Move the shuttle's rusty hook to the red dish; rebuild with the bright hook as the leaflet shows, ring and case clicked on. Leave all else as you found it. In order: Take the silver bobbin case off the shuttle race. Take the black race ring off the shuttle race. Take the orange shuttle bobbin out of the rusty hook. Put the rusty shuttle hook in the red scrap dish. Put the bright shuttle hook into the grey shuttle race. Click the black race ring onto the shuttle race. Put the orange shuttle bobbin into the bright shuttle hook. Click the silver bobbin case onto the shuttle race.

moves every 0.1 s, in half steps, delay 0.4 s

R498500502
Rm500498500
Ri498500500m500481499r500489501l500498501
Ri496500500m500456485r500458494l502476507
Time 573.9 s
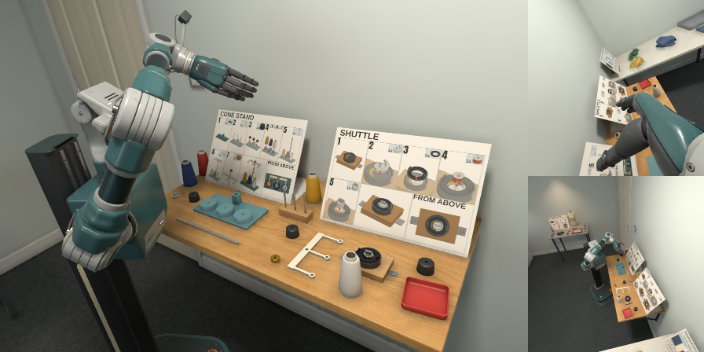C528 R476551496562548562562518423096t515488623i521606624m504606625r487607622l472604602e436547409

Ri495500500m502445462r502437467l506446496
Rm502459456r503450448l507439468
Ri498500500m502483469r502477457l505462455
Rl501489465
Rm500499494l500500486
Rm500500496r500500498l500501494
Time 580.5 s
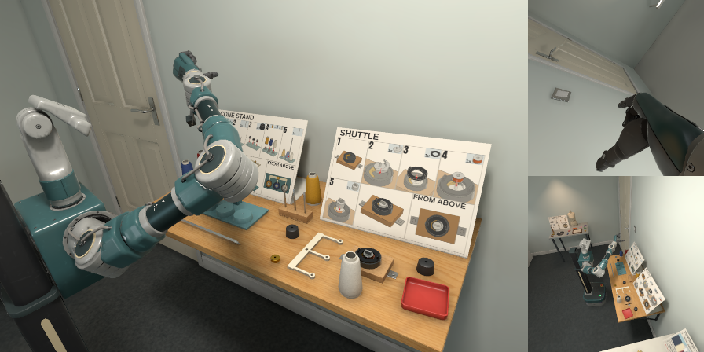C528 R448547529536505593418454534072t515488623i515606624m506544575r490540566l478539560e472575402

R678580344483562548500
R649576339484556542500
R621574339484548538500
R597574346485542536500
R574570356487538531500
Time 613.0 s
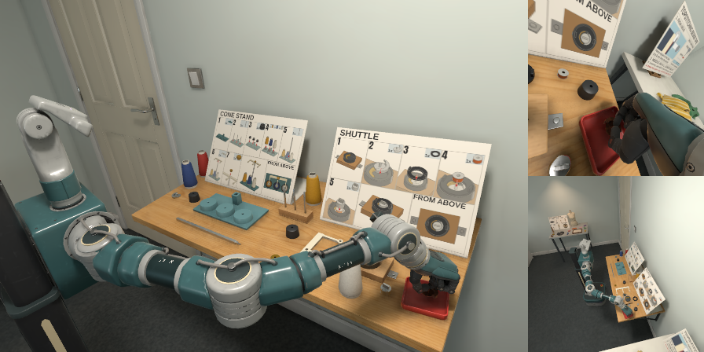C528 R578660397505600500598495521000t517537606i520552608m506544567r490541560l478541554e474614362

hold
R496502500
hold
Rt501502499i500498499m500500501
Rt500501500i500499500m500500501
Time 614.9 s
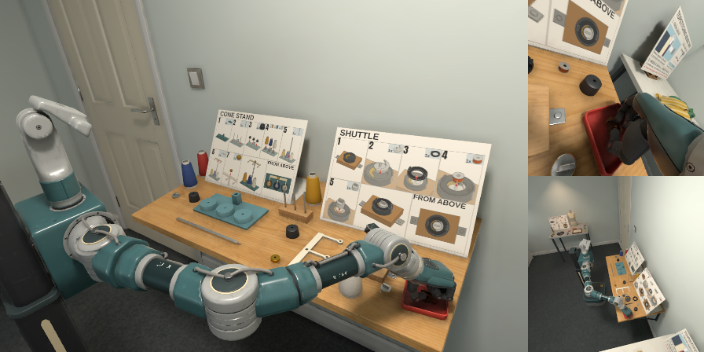C528 R578664397511599500597489521006t517532606i518562608m506544573r490541563l479539558e472615359

R449426551497464486500
R434444567496462484500
R425464578496462482500
R420484582496462482500
R418496582496462484500
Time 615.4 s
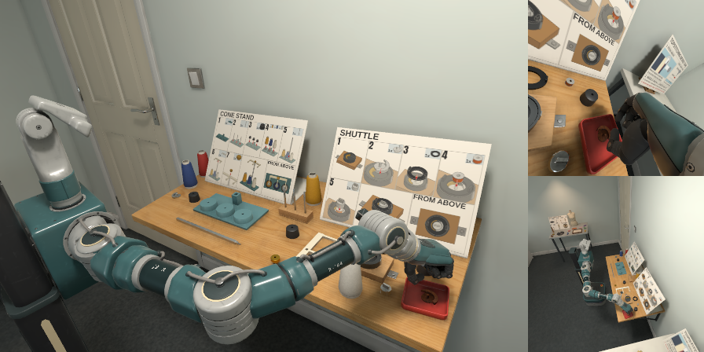C528 R576651399516599500593485533006t517532606i518562608m506544574r490541565l479539559e470614355

R418500582494462484500
R416500583494462482500
R414502583496460482500
R413502579496462480500
R413502579496462480500
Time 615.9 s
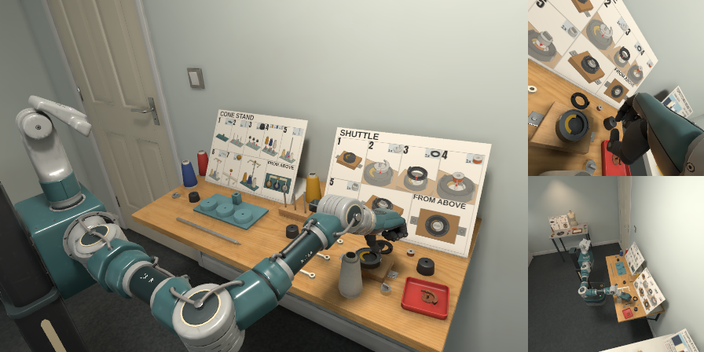C528 R559640418531595504573473562006t517532606i518562608m506544574r490540566l479539559e464615347

R413500579496462482500
R411500579496462484500
R409500579496462484500
R406500582495460488500
R404500582493460493500
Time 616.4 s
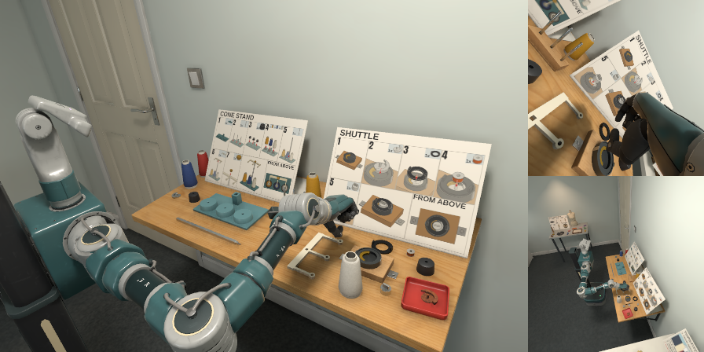C528 R535640441546588513539466586006t517532606i518562608m506544574r490540566l479539559e461616344

R404498582491458495500
R401500580492458497500
R401500580494458497500
R399498578494458497500
R399498576494458497500
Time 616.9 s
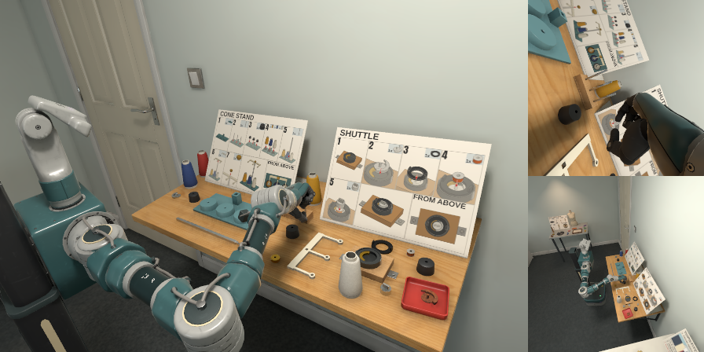C528 R512640462550583526503468595006t517532606i518562608m506544574r490540566l479539559e465616349

R399500576496458496500
R399500574495458494500
R399498574495460494500
R399498572494460499500
R400498570492460501500
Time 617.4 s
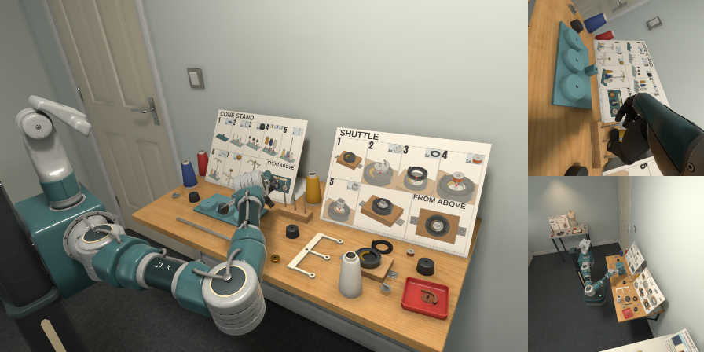C528 R486640483541583538466475591006t517532606i518562608m506544574r490540566l479539559e474615363

R402498568488460501500
R404498566484460502500
R406498566484462502500e496412605
R404498564484462504500e488414606
R406494564486462501500e483460612
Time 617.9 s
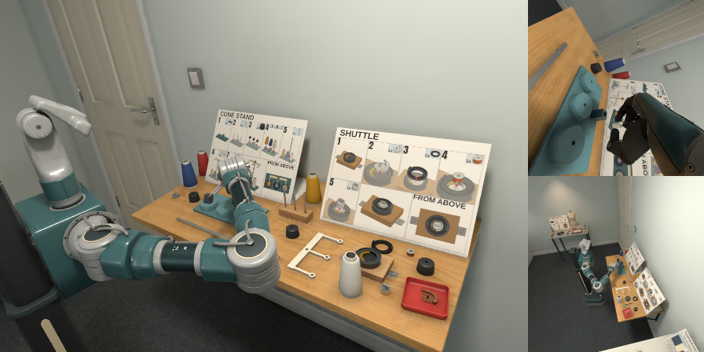C528 R459640503527584546434481573006t517532606i518562608m506544574r490540566l479539559e482615386

R402500564484460502500
R402498564486462497500
R398498562486462497500
R397500560486460497500e442502624
R397506560487460495500e430500621
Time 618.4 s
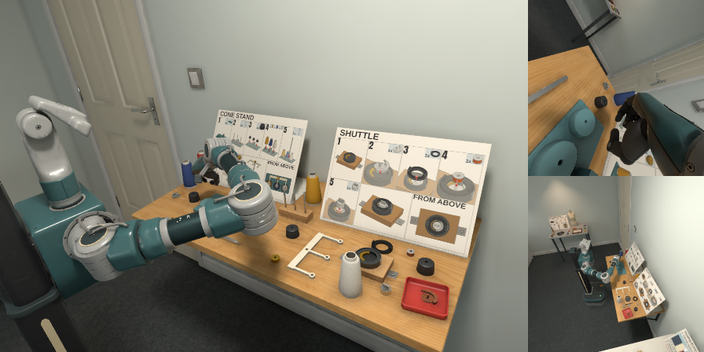C528 R433640520510591540413489547006t517532606i518562608m506544574r490540566l479539559e481603416

R405524556489462493500e425514612
R414546547489462493500e423526598
R441560532489466495500
R466562517492472497500
R487548507496484496500
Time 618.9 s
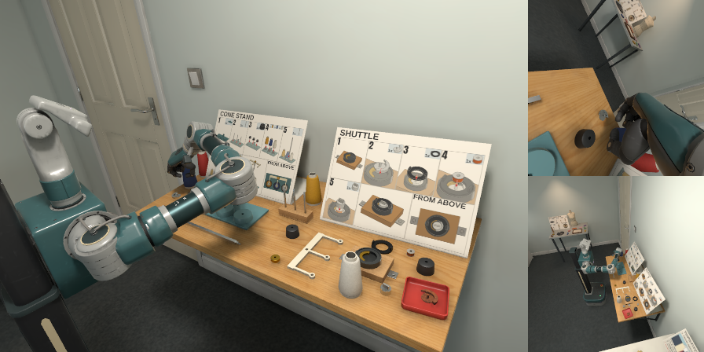C528 R407641536500596529401495514006t517532606i518562608m506544574r490540566l479539559e467604449

R494528501500492498500
R498510498
R498502498500500500500
hold
hold
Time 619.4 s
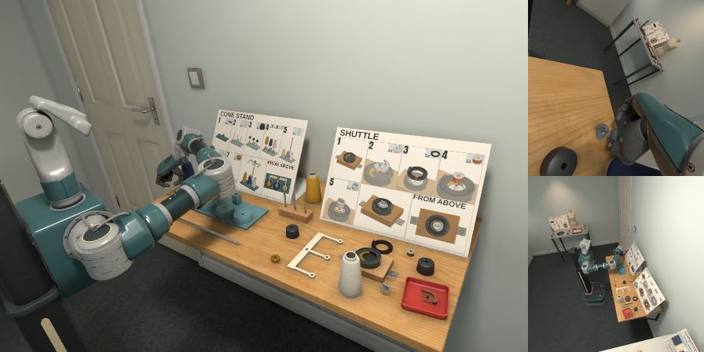C528 R393655543497598521401500487006t517532606i518562608m506544574r490540566l479539559e453612467

hold
R500500498
R502500498
hold
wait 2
R501524510500496500500
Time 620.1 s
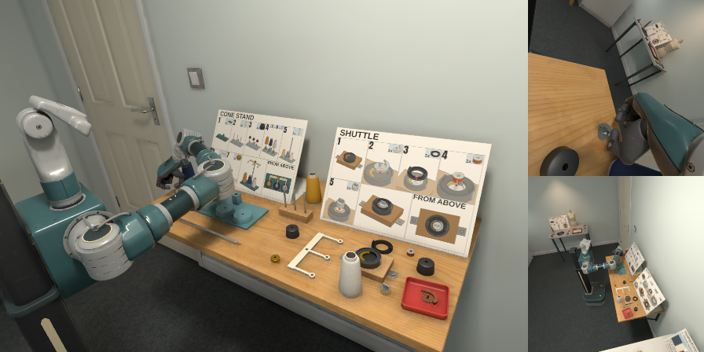C528 R393656543497598521401500486006t517532606i518562608m506544574r490540566l479539559e452613467

R506546518500494500500
R503548514500494500500e487526513
R501528506e493508507
R498512498e496506502
Re500502502
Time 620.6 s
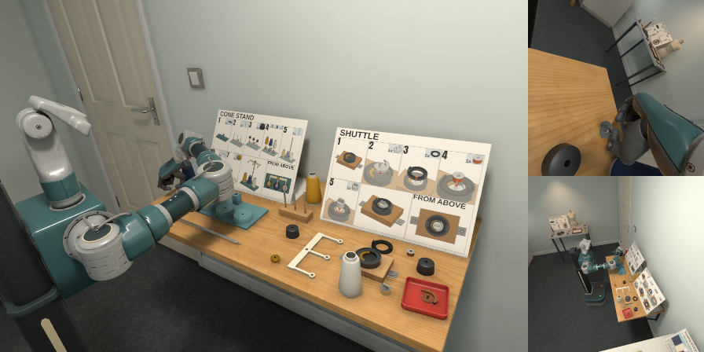C528 R394659544496598521401500485006t517532606i518562608m506544574r490540566l479539559e452614467

hold
hold
Rt501502500i500497500
Rt500505500i500495500
Ri500495500
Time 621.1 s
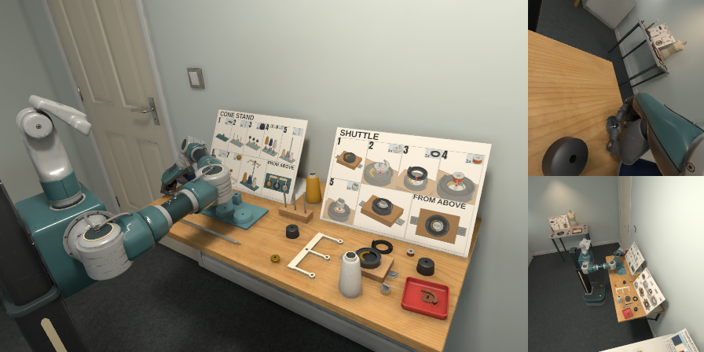C528 R394665546496598521401500483005t517532606i518562608m506544574r490540566l479539559e450617469

Rt500503500i500495500
Ri500495500
Rt500496500i500495500
Rt500498500i500499500
Rt500501499i500498498m500500498r500500498l500500499
Rt500504499m500500497r500500497l501500497
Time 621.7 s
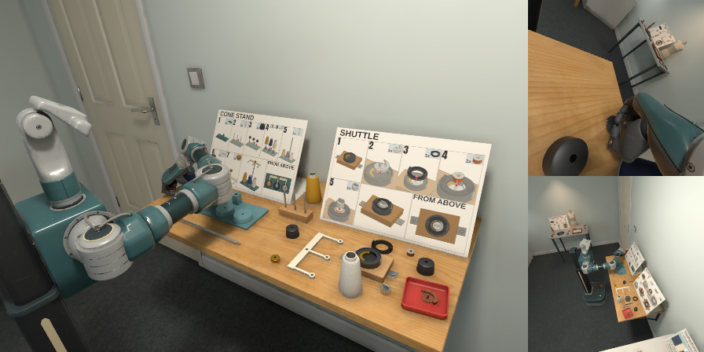C528 R394665546496598521401500483000t517537606i518557608m506544574r490540566l479539559e450617469

Ri500498499m500500497
Rm500500497r500500497l501500497
Rm500500497l500501498
Rt501502499i501498499m500500497r500501498
R498492500l500501499
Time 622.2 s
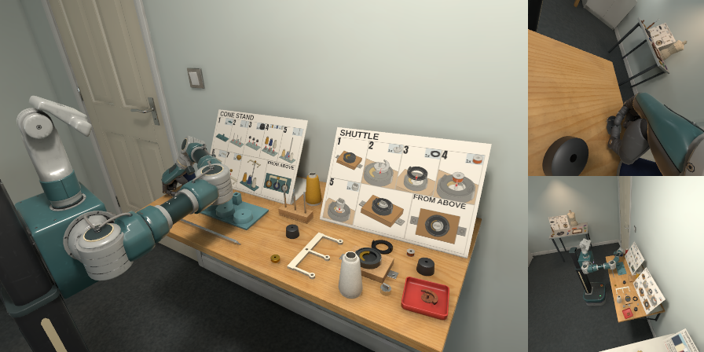C528 R394665546496598521401500483000t517536606i519553607m506544572r490540563l479539557e450617469

R498482500i500498499r499501499
R498464500
R498454498
R500466498
hold
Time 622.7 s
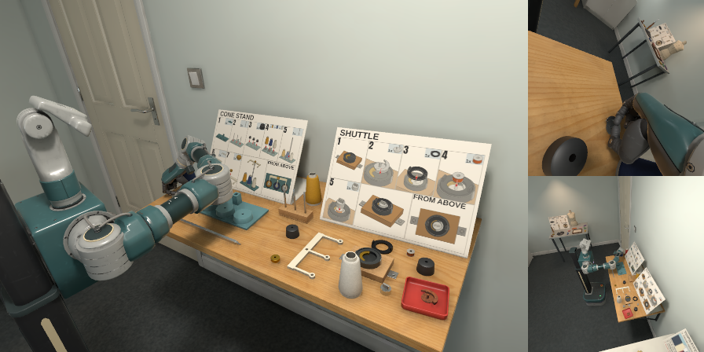C528 R394664546496598521401500483000t518537606i520553607m506544568r491541561l479540555e450617469

R500498500
hold
R498496498500502500500
R500486498500508500500
R503472494500516498500
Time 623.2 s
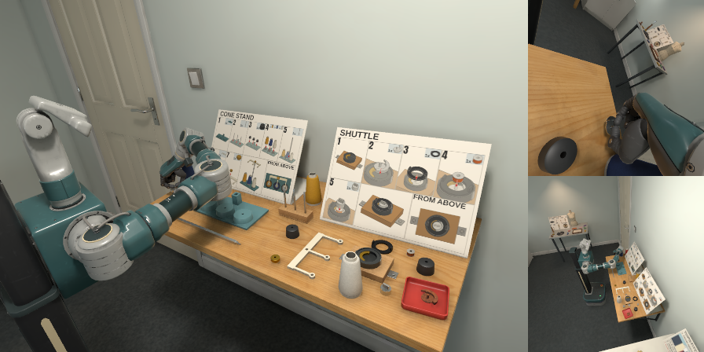C528 R395657546496598521402500483000t518537606i519553607m506544568r490541560l479540555e450613469

R515458484500524498500
R529452473500532500500e546462453
R548460461500540500500e560460434
R561472450500544500500e565464421
R569482443500548500500e565468409
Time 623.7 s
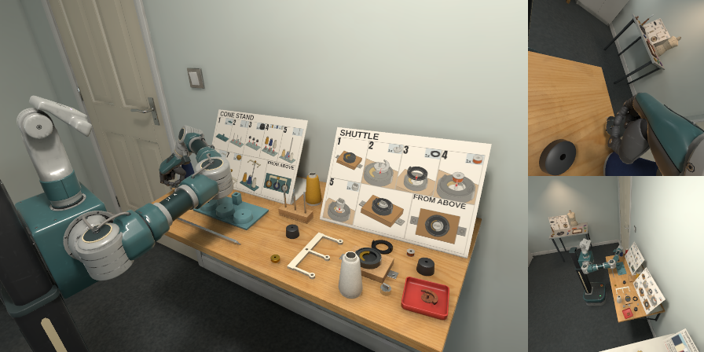C528 R395654546498598521401500488000t518537606i519553607m506544568r490541560l479540555e451611468

R573490441500550500500e559468404
R575496440500550500500e550468401
R575500440498550498500
R575498440498552498500
R573498441498552498500t499502500
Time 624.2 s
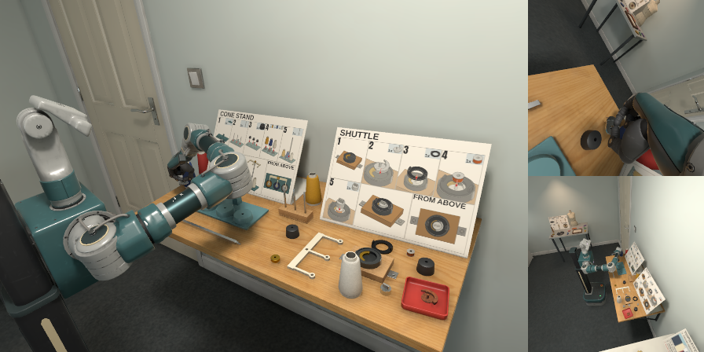C528 R409645535506598520403500525000t518537606i519553607m506544568r490541560l479540555e466602450

R573500443498550498500i500497499e515470412
R573500443498550498500e510470415
R571498445498552498500t500502499e506476419
R571498443498552498500t501503498i501497498e502482423
R571498445498552498500e499486428
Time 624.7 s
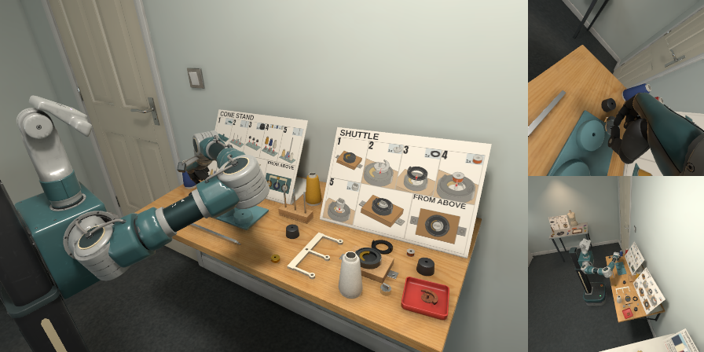C528 R429645519514598515425501566000t518537606i519553607m506544568r490541560l479540555e477593425

R571498445496552500500e497490432
R571500445496550500500e496496436
R573500445498550498500e494498440
R571498445496552498500
R571496447496552498500
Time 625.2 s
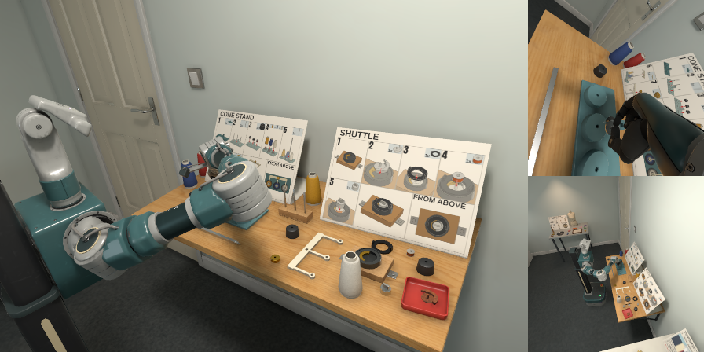C528 R451645503520598504467503594000t518537606i520552608m506544567r490541560l479540555e478587403

R571500447496552500500
R571500447498550500500
R571498445498550500500e492504463
R571498445496552498500
R571498447496552498500
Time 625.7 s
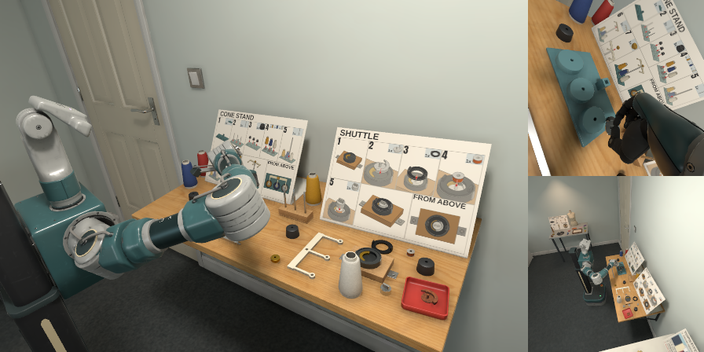C528 R471645488518598492513506599000t518537606i520552608m506544567r490541560l479540555e477587388

R571498449498550500500
R569498447498550500500
R569498445498552500500e494502484
R569498447498552500500
R569498447498552500500
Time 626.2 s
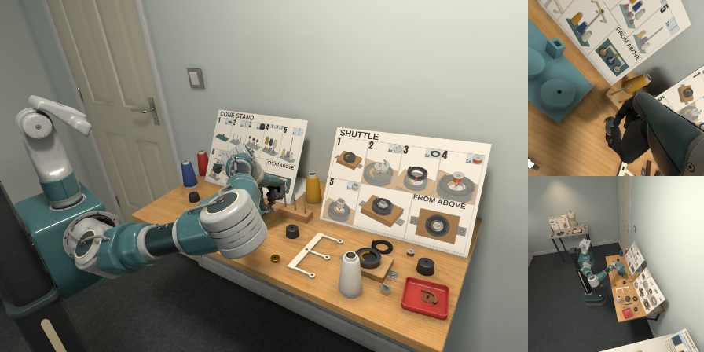C528 R488645475512598484552508585000t518537606i520552608m506544567r490541560l479540555e475589379

R569498447498550500500
R569498447498550500500
R569498447498550500500
R567500447498552500500
R567498447500552500500
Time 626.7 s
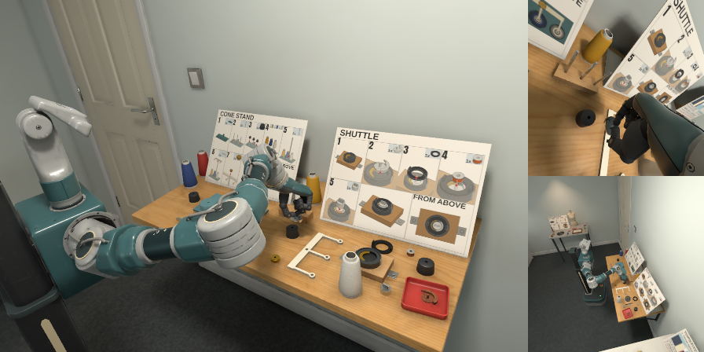C528 R509645459500598480587510548000t518537606i520552608m506544567r490541560l479540555e474591374

R567498447500550500500
R567500447500550500500
R565502447500550498500
R561504450498550498500
R558506452498546498500
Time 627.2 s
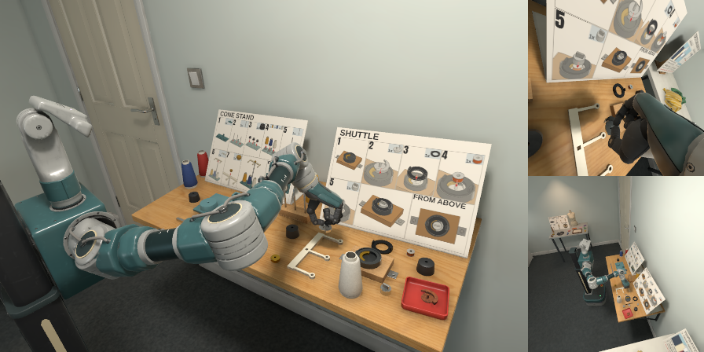C528 R528645445489598482599512503000t518537606i520552608m506544567r490541560l479540555e475592375

R550512459500542498500
R541518464500536498500
R528522475500530498500
R517522484500522500500
R505516493500514500500e504502518
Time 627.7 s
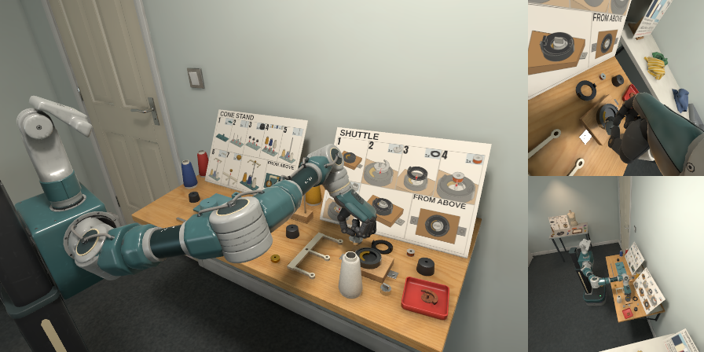C528 R545646432482598489591512460000t518537606i520552608m506544567r490541560l479540555e477594381

R500510498500508498500
hold
hold
hold
hold
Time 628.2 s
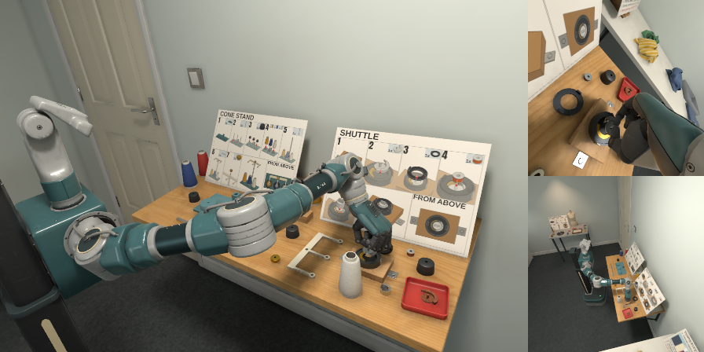C528 R551652427479598493580513442000t518537606i520552608m506544567r490541560l479540555e479596387

hold
R494496501
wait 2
Rt500502499m500500501
hold
R498500500498502500500
R496504500496506502500
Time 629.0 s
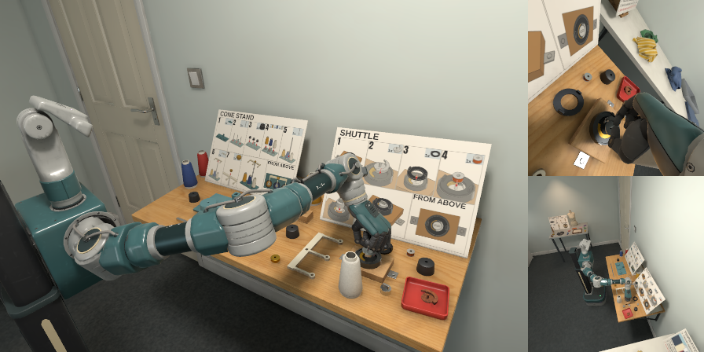C528 R550652428480598493580512441000t518537606i520552608m506544567r490541560l479540555e479596387

R496510500492512503500
R496510498492514503500
R496508498494510503500
R498506498
R498508498498502500500
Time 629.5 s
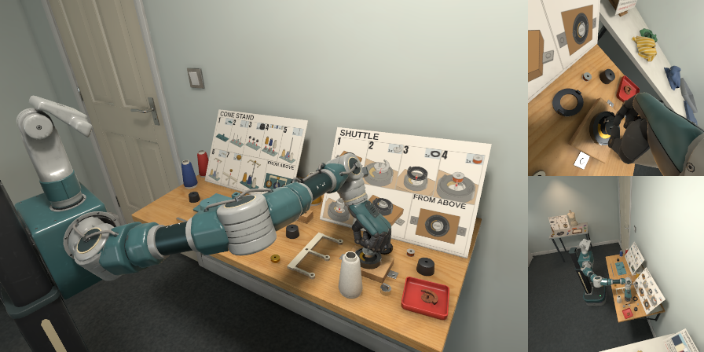C528 R550652428480598493579512440000t517537606i520552608m506544568r490541560l479540555e480596388

R500508498
R500508500
R496506500493500491500
R494504503488500481500
R492504503486498477500e504510496
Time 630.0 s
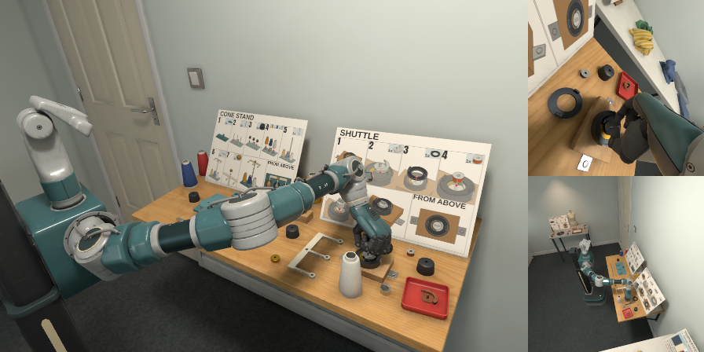C528 R550656427476597490574511433000t517537606i520552608m506544568r490541560l479540555e480597392

R494504503486500481500e504514502
R496504500491500489500
hold
R496500500
hold
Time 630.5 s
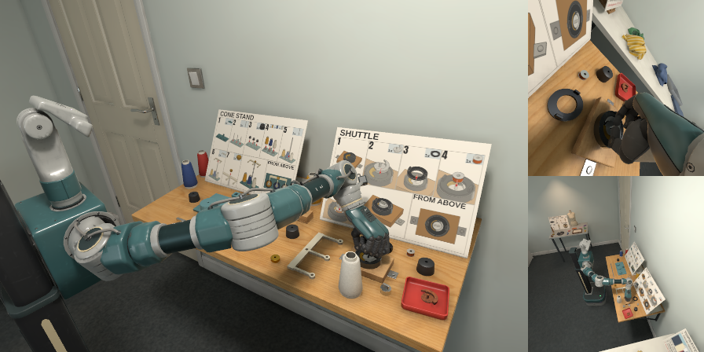C528 R550658427487598483574498433000t517537606i520552607m506544568r490541560l479540555e481598392

Rt501502500i500498499
Rt500501500i500499500
Rt500499500i500501500
Rt500498500
Rt500497500i500502500
Rt500497500i500503500
Rt500495500i499507500m500500501r500500501l500500501
Rt500494501i499507500m500500503r500500502l500499502
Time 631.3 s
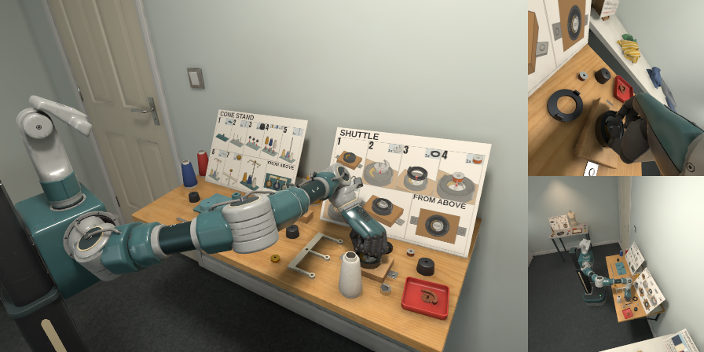C528 R550658427491597479574492433000t517537606i519552608m506544568r490541560l479540555e481599392

Rm500500504r500499503l501498503
Rt500496500m500500504r500499503l501499503
Ri499501500r500499503
R496496500m500500502r500500502
R496492500r500500502l500500501
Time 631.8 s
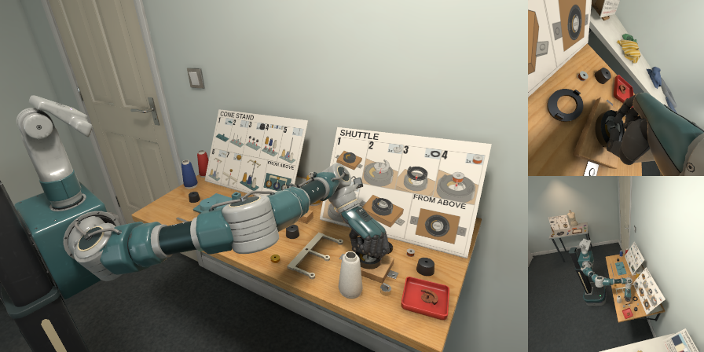C528 R550658427491597479574492433004t517532606i519558607m506543569r490541561l478540555e481599392

R498486500t501500501l500500501
R498480498t500503500
R498474498t500505500
R496472500
R496476500t500502500
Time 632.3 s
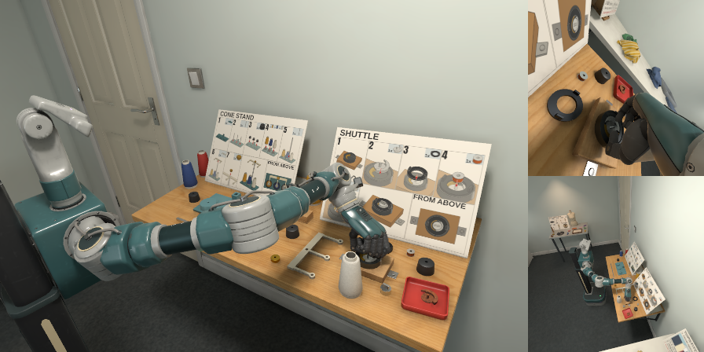C528 R550658427491597479574492433010t517528606i518562608m506543574r490540565l479539558e481599392

R498486500
R498494500
hold
hold
hold
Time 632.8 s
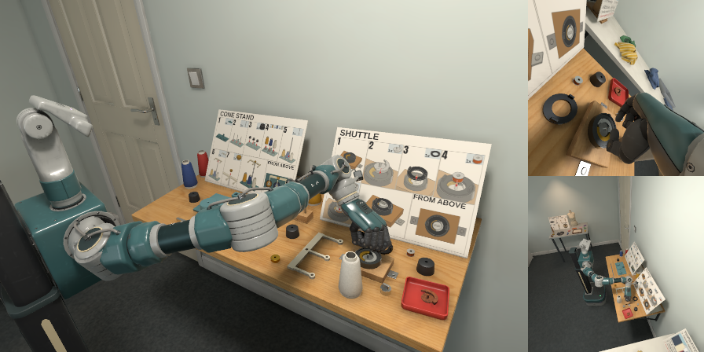C528 R550652427491597479574492433006t517532606i518562608m506543574r490540566l479539559e480597391

R505490512504498498500t500494500i499506500
R516484523508496497500t499489501i498512500
R528484537512494497500t498486502i498516501
R535492549514494495500t498487506i498515506
R540498554516494494500t497489505
R539508552516492494500t498493504e503512552
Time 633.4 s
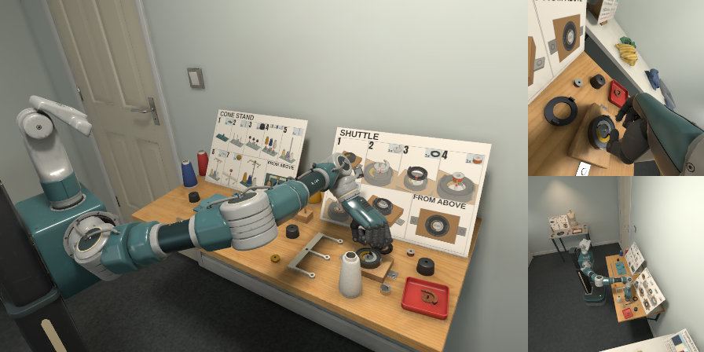C528 R551650429492598481575493434010t517529606i517565608m506543574r490540566l479539559e480597392

R532522543515492492500i500501501
R523532532513494493500t500499501
R512534519512496495500t501499500
R503526508508496495500t501500500
R498516500
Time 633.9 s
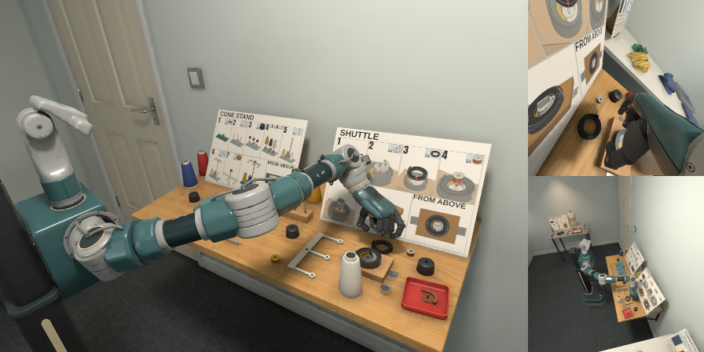C528 R562651442496600493578498438036t514512613i515583614m506543574r490540566l479539559e481598403

R496506500
hold
hold
hold
R498520498
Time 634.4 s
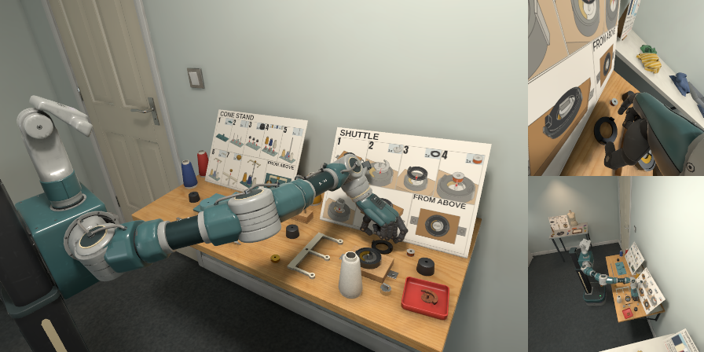C528 R565658446500600500580500440037t515511613i515583614m506543574r490540566l479539559e482602404

R498538498500502500500
R498538498
R498522500
hold
hold
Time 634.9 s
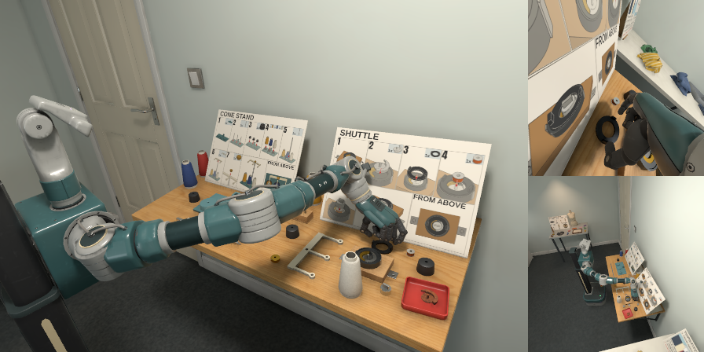C528 R565659446500600500580500440037t515511613i515583614m506543574r490540566l479539559e482603404

hold
Rt500503496i500497496
Rt501505494i501495494
Rt501504496i501495495
Rt500504501i500495501
Rt500513501i501485500m500500497r500500498l500501498
Rt501523497i503477495r500500497l501500497
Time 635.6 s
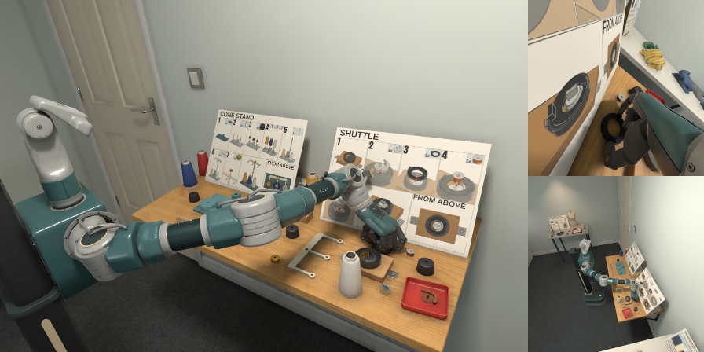C528 R565665446500600500580500440036t515512612i515582613m506543574r490540566l479539559e482606405

Rt502526494i504475492m500500497r500500497l501500497
Rt502526493i504476491m500500497r500500497l501501498
R496496498m500500497r500500497l501501498
R496482500t503525493m500500497r500500497l500500498
R496464498m500500497r500500497l500500498
